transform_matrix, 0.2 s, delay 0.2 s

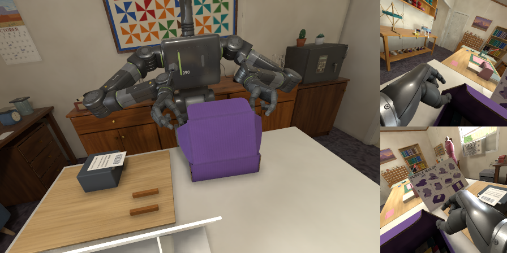R 461 -141 186, 72 45 -53, 59 -80 11, 17, tips 15 25 124, 15 69 125, 6 44 74, -10 40 66, -21 39 60. L 478 149 187, 67 -53 -53, -67 -73 -12, 17, tips 15 -24 124, 15 -69 125, 6 -43 74, -10 -40 66, -21 -39 60. Base. Camera 976 -146 458, -87 9 -49, 16 98 -10
right matrix: 0.375 0.588 0.717 0.461 0.393 -0.801 0.451 -0.141 0.839 0.113 -0.532 0.186; gripper: 0.017; thumb: 0.015 0.025 0.124; index: 0.015 0.069 0.125; middle: 0.006 0.044 0.074; ring: -0.010 0.040 0.066; little: -0.021 0.039 0.060
left matrix: 0.325 -0.673 0.665 0.478 -0.431 -0.731 -0.529 0.149 0.842 -0.115 -0.527 0.187; gripper: 0.017; thumb: 0.015 -0.024 0.124; index: 0.015 -0.069 0.125; middle: 0.006 -0.043 0.074; ring: -0.010 -0.040 0.066; little: -0.021 -0.039 0.060
base: 0.000 0.000 0.000

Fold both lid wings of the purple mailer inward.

right matrix: 0.377 0.596 0.709 0.481 0.392 -0.796 0.461 -0.129 0.839 0.104 -0.534 0.173; thumb: 0.015 0.024 0.124
left matrix: 0.336 -0.674 0.658 0.498 -0.431 -0.731 -0.529 0.136 0.838 -0.105 -0.536 0.174; thumb: 0.016 -0.024 0.124
